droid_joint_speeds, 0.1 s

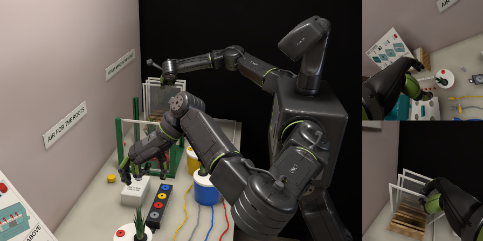R joints 105 50 -123 61 55 -73 121, 615 -581 234, 34 -21 -92, -7 -98 20, 3, tips 16 45 120, 23 62 124, 7 62 124, -10 40 59, -22 40 53. L joints 113 70 -91 124 -107 92 -108, 436 305 329, -1 1 -100, -94 -34 1, 73, tips 15 -3 124, 24 -91 125, 6 -91 125, -10 -40 66, -22 -40 59. Torso joints 472. Base. Camera 223 964 835, 16 -88 -44, -98 -19 2

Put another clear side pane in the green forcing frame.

[0.00, 0.00, 0.00, -0.01, 0.00, 0.01, -0.01, 0.95, 0.000, 0.000, 0.000, 0.000, 0.000, 0.000, 0.000, 0.000, 0.000, 0.000, 0.000, 0.000, 0.000, 0.000, 0.000, 0.00, 0.00, 0.00, 0.00, 0.00, 0.00, 0.00, 0.24, 0.000, 0.000, 0.000, 0.000, 0.000, 0.000, 0.000, 0.000, 0.000, 0.000, 0.000, 0.000, 0.000, 0.000, 0.000, 0.000, 0.000, 0.000, 0.00]
